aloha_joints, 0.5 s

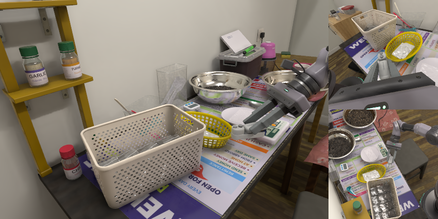R joints 82 63 62 13 103 -164, 282 -489 98, 65 42 -63, 54 -84 0, 32. Torso joints 27. Camera 234 108 433, 44 -79 -44, -89 -46 -6
[1.436, 1.100, 1.074, 0.227, 1.793, -2.860, 0.29, 0.027]

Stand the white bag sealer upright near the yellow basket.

[1.422, 1.236, 0.950, 0.184, 1.825, -2.912, 0.24, 0.027]
